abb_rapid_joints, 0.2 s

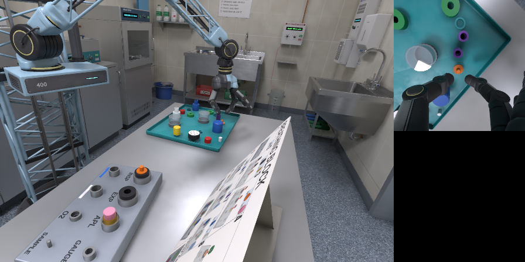R joints -26 51 23 82 -24 47 6, 671 518 79, 5 5 -100, 64 77 7, 21, tips 0 -23 176, 30 124 157, 0 21 178, -30 124 157. Torso joints 552. Base. Camera 1181 -348 439, -55 72 -43, 77 63 6
MoveAbsJ [-25.6,51.4,23.4,82.1,-24.4,47.4,6.4], vmax, fine, tool0;
g_MoveTo 21.4;
Set_thumb [0.0,-23.4,175.9];
Set_index [30.3,124.4,157.1];
Set_middle [0.0,21.3,178.2];
Set_ring [-30.3,124.5,156.7];
Set_torso [552.3];
Set_base [0.0,0.0,0.0];

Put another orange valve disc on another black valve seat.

MoveAbsJ [-25.5,51.9,23.2,82.5,-24.6,46.1,6.4], vmax, fine, tool0;
g_MoveTo 21.6;
Set_thumb [0.0,-23.8,176.1];
Set_index [30.3,124.4,157.0];
Set_middle [0.0,21.3,178.4];
Set_ring [-30.3,124.2,156.8];
Set_base [0.1,0.0,0.0];
